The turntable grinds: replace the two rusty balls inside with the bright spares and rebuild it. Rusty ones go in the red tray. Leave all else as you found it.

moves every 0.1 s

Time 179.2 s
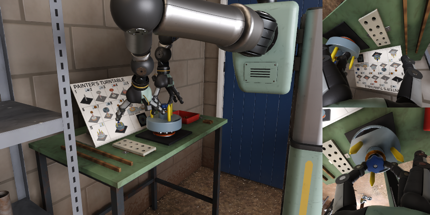C514 R502566542500600500586500551033t500471645i523590639m500523646r477590639e551461588 L474562487483584551408505462124t500572645i523398629m500430646r477398629e489480379

R501499501501557501500i500496502r500496502
R501499501500557500500i500495503r500498501
R501499501500557500500e499511504
R501499502501557500500i500496502r500497502
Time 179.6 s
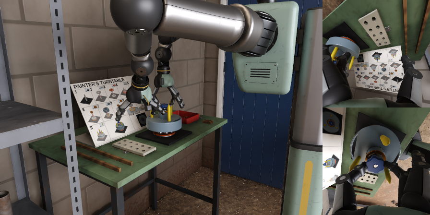C514 R502566541500600499595500469033t500472645i523585642m500523646r477586641e551466590 L474562487483584551408505462124t500572645i523398629m500430646r477398629e489481379

R501499502501557500500e499502500
R501499502500557500500e499498498
R501499502500557500500i500497501m500462481r500499500
R501499502501557500500e499500499
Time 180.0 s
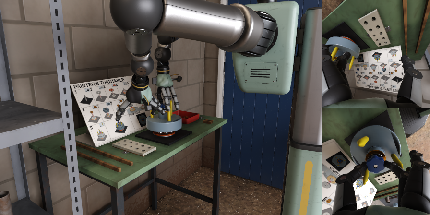C514 R502566541500600499538499408033t500472645i523581644m500523646r477583643e551467591 L474562487483584551408505462124t500572645i523398629m500430646r477398629e489480379

R502499502501557500500i500497501e499497497
R502499502501557500500i500498501r500498501e499501499
R502499502501557500500r500496502e499499499
R502499502501557500500e499499499
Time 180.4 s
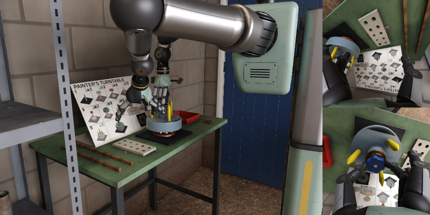C514 R502566541500600500456500410033t500472644i523578645m500523646r477582644e551467590 L474562487483584551408505462124t500572645i523398629m500430646r477398629e489481379

R502499502501557500500e499501500
R502499502501557500500e500497499
R502499502501557500500
R502499502501557500500e499507502
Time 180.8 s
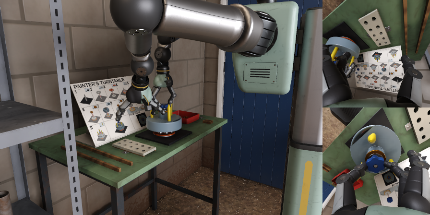C514 R501566542500600500403500475033t500472645i523578645m500523646r477580645e550467590 L474562487483584551408505462124t500572645i523398629m500430646r477398629e489481379

R502499502500553500500
R502499502500533500500
R502499501
hold
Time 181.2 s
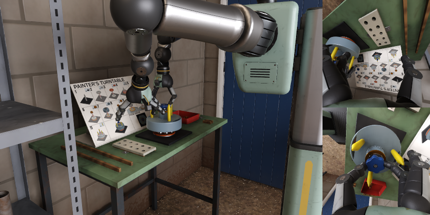C514 R501566542499600500403499526033t500472645i523578645m500523646r477580645e551470592 L474562487483584551408505462124t500572645i523398629m500430646r477398629e489481379

hold
Rt500514496m500479493
R502498501t500499500m500499500
R502497501m500501500
R502496501
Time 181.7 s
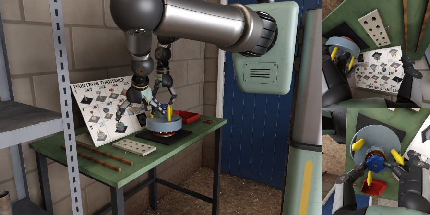C514 R502565542499600500403499526037t500470645i523578645m500525647r477580645e551470592 L474562487483584551408505462124t500572645i523398629m500430646r477398629e489481379

R502494501t500500499
R502493500500496500500t500499500m500500499
R501494500500476500500t500495500i500502499m500504500r500501499e500491496
R501495499500454500500t500494500i500513493m500507499r500512493e500487495
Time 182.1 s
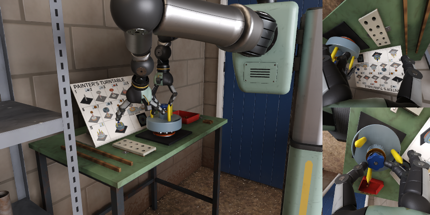C514 R502563542500600500401500511041t500469645i523578645m500527646r477579645e551467591 L474562487483584551408505462124t500572645i523398629m500430646r477398629e489481379

R502496499500443500500t500496500i500516491m500506500r500514492e500487494
R502498500500441500500t500499500i500518489m500503500r500513492e500489495
R502500501500442500500i500512491r500512491
R501499500499442500500i500508493r500510492e500490494
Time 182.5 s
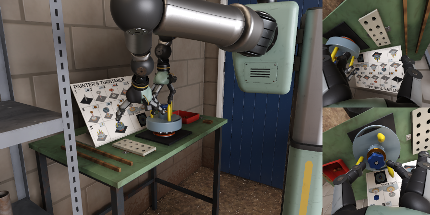C514 R502563542499600500428500431049t500466645i523597634m500533646r477595635e552462589 L474562487483584551408505462124t500572645i523398629m500430646r477398629e489480379

R501499500499442499500i500505496
R501499500500441500500
R502499500500441500500e500488493
R502499501500441500500
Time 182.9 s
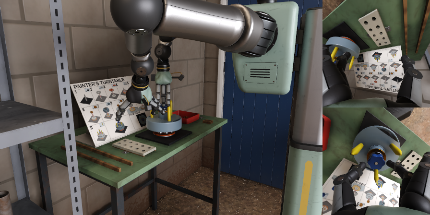C514 R502563541500600500507500400049t500466645i523603629m500533646r477602630e552457586 L474562487483584551408505462124t500572645i523398629m500430646r477398629e489481379

R502499501500442500500e500487492
R502500501500442500500
R502499501499441500500e501488491
R502499501499442500500
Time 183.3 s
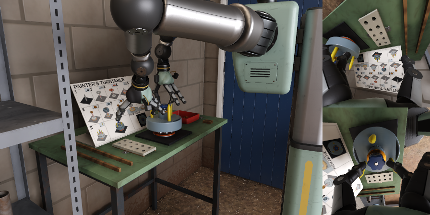C514 R502563542500600500581500442049t500466645i523602629m500533646r477602630e552452583 L474562487483584551408505462124t500572645i523398629m500430646r477398629e489481379

R501499501500441500500
R501499501500441500500e499487488
R501499500500442500500e500491492
R501499500499442501500e500498498
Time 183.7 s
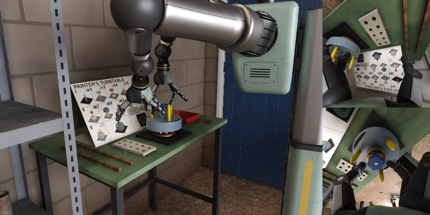C514 R502562542500600500599500515049t500466645i523602630m500533646r477602630e552447579 L474562487483584551408505462124t500572645i523398629m500430646r477398629e489481379

R501500501499441500500e499501501
R501499502500442500500e499501500
R501501501500441500500e498505502
R501503500500441500500
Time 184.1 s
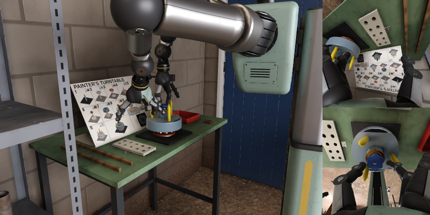C514 R502563542500600500541500591049t500466645i523602630m500533646r477602630e552447579 L474562487483584551408505462124t500572645i523398629m500430646r477398629e489481379

R501505500500442500500e496506501
R502505500500445500500e497506502
R501503501499466500500
hold
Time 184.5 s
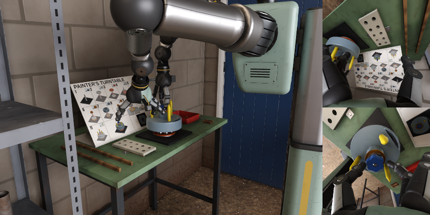C514 R502565542500600500470500595049t500466645i523602630m500533646r477602630e551448579 L474562487483584551408505462124t500572645i523398629m500430646r477398629e489481379

hold
R502499500
Rt500501500m500499500
R501500500t500505500m500495500
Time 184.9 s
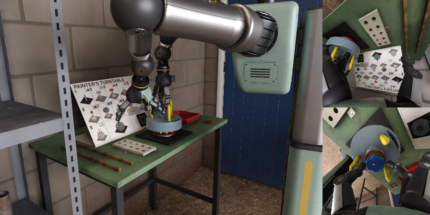C514 R502565542500600500469500595049t500466645i523602630m500532646r477602630e552448579 L474562487483584551408505462124t500572645i523398629m500430646r477398629e489481379

R501501501e498507504
R502502501m500495500e498510506
Rt500499500m500495500e498509505
Rt500499500m500495500
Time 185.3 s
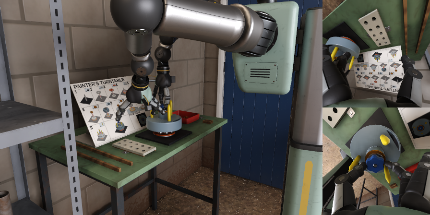C514 R502566542500600500469500595040t500469645i523602630m500527646r477602630e551451581 L474562487483584551408505462124t500572645i523398629m500430646r477398629e489481379

R501500500500503500500m500495500
R501500500500511500500m500495500
R502500500500521501500t500505499m500493498
R502500500500537501500t500515496i500497502m500478492r500496504
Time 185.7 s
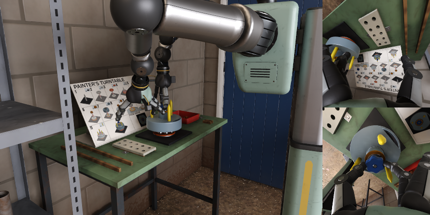C514 R502566542500600500485500599037t500468645i523602630m500524647r477602630e551452583 L474562487483584551408505462124t500572645i523398629m500430646r477398629e489481379

R503500500500550500500t500525492i500494505m500466484r500494505
R502500500500556500500t500526491i500494505m500463481r500494505
R502500500500556500500t500526491i500494505m500462481r500494505
R502499500500557500500t500526491i500494505r500494505e498511504
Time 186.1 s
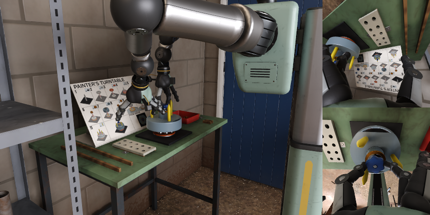C514 R502566542499600500560501580034t500471644i523596635m500522646r477596635e551458587 L474562487483584551408505462124t500572645i523398629m500430646r477398629e489481379

R501499500500557500500i500493505r500493505
R501500500500557500500
R501500500500558500500
R501499501500557500500i500497502r500497502e498506501
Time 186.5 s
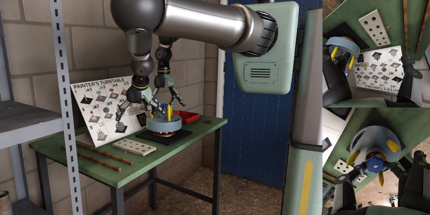C514 R502566542500600500599500517034t500471644i523589640m500522646r477589640e551463589 L474562487483584551408505462124t500572645i523398629m500430646r477398629e489481379

R501500501501557500500i500496502r500497502
R501500501501557500500
R501499501500557500500e499510503
R501500502500558500500i500496502
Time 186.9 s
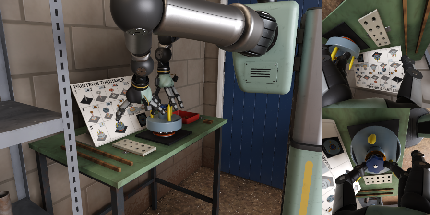C514 R502566541500600500570500429034t500471644i523585642m500523646r477586642e551467590 L474562487483584551408505462124t500572645i523398629m500430646r477398629e489480379

R501500502501557500500e499505501
R501500502501557500500i500496502e499496497
R501500502501557500500e499496497
R501500502500557500500i500497501e500502501
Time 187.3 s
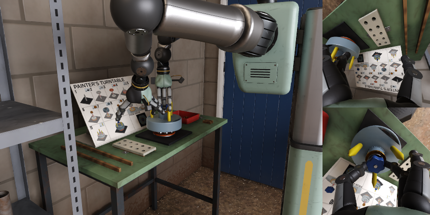C514 R502566541500600500492500400034t500472644i523581644m500523646r477586642e550467590 L474562487483584551408505462124t500572645i523398629m500430646r477398629e489481379

R501500503500556501500e500498499
R502500503501545500500i500497501
R502499502501533500500
R502500502501524500500
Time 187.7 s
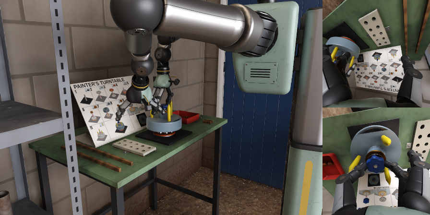C514 R502566541500600500431499428034t500472644i523578645m500523646r477586642e550467591 L474562487483584551408505462124t500572645i523398629m500430646r477398629e489481379

R502500502500519500500e499501499
R502499502500515500500
R502500502501511500500
R502500502501506500500
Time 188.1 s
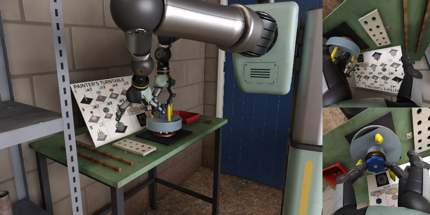C514 R502566541499600500416499445034t500472644i523578645m500523646r477586642e551468591 L474562487483584551408505462124t500572645i523398629m500430646r477398629e489481379

hold
R502500502500501499500
hold
hold
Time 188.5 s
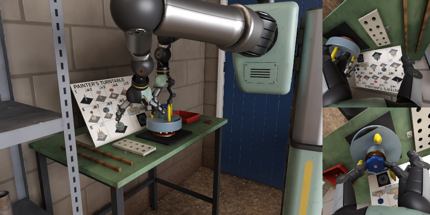C514 R502566541500600500415499447034t500472644i523578645m500523646r477586642e550468591 L474562487483584551408505462124t500572645i523398629m500430646r477398629e489481379

R502499502t500519494m500470487
R502496502t500507498m500489497
R502488502t500499500m500500501e502487497
R502477502m500499500e505475494
R502463501t500499500m500499499e509471495
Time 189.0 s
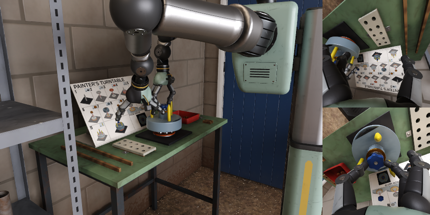C514 R501561542500600500415500448036t500471644i523578645m500525647r477586642e552463590 L474562487483584551408505462124t500572645i523398629m500430646r477398629e489481379

R505458500t500497500i500505498m500502499r500503498e512468494
R512457503t500493501i500513493m500508500r500509494e519465497
R521461506t500490501i500514492m500511500e525472505
R533469509t500488500i500513491m500512500r500508494e532476511
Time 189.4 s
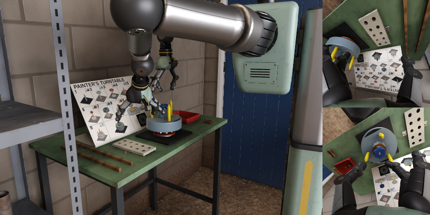C514 R505546543500600500415500447044t500467645i523586641m500529647r477591638e560449590 L474562487483584551408505462124t500572645i523398629m500430646r477398629e489481379

R542477512t500488500i500512492m500512500r500505496e537477513
R545482512t500487500i500509494m500512500r500504497e538484516
R541486510t500487500i500507495m500512500r500504497e533493516
R530489508t500487500m500512500r500504497
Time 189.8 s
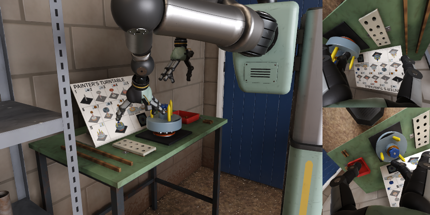C514 R524535547499600500415499447075t500452645i523601631m500545647r477597634e577442596 L475562487483584551408505462124t500572645i523398629m500430646r477398629e489481379

R520492506t500487500m500512500r500504496
R510496502t500488500m500511500r500504496
R504499500500500500500t500487500i500502498m500511500
Rt500488500m500511500
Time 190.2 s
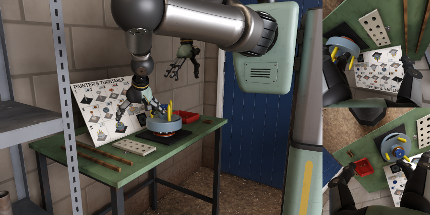C514 R529534549500600500415500447104t500437645i523601630m500559647r477601630e582442599 L474562487483584551408505462124t500572645i523398629m500430646r477398629e489481379

Rt500490500m500511499
Rt500492500m500511499
Rt500494500
Rm500504500
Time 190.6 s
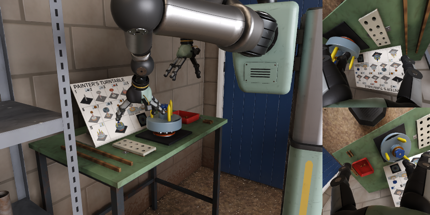C514 R529534549500600500415500447126t500427645i523601631m500572646r477602629e582442599 L474562487483584551408505462124t500572645i523398629m500430646r477398629e489481379

hold
hold
hold
hold
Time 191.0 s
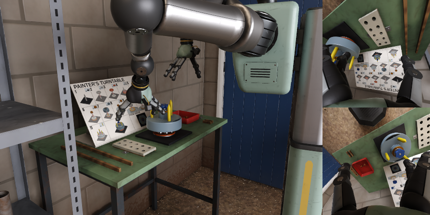C514 R529534549500600500415500447126t500424645i523601631m500574646r477602629e582442599 L474562487483584551408505462124t500572645i523398629m500430646r477398629e489481379

hold
hold
hold
hold
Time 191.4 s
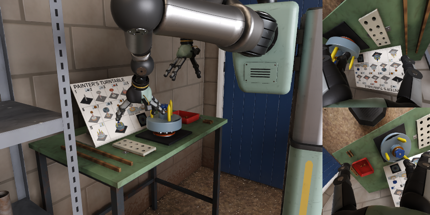C514 R529534549500600500415500447126t500424645i523601631m500574647r477602629e582442599 L474562487483584551408505462124t500572645i523398629m500430646r477398629e489481379

done
